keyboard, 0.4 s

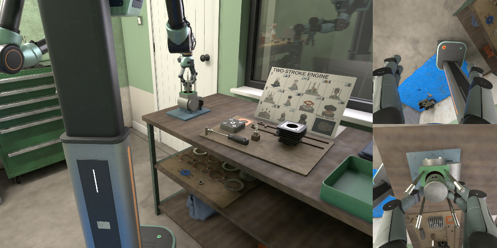R 0 348 1420, 0 100 2, 74 -1 68, 38, tips 0 -28 145, 12 27 147, -12 28 146. L -534 305 1135, 1 100 0, 100 -1 -8, 126, tips 0 75 145, 12 -74 147, -12 -74 147. Base. Camera 540, -1 40 92, 100 2 0

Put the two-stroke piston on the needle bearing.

R> f5 x15
